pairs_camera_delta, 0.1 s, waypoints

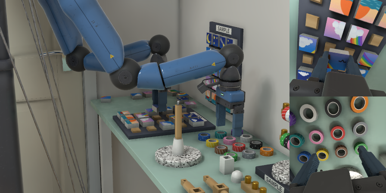R 261 95 1502, 1 96 26, 32 24 -91, 94. L 54 35 1754, 1 96 27, -38 -24 89, 41. Base. Camera 568, -1 -96 -26

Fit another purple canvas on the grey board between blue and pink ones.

R: position x=-1 y=+0 z=+1 | L: position x=+6 y=+14 z=-18 rotation rx=+0.1 ry=+4.8 rz=+1.3 grip=-10 | base forward=+0 left=+0 turn_left=+0.0
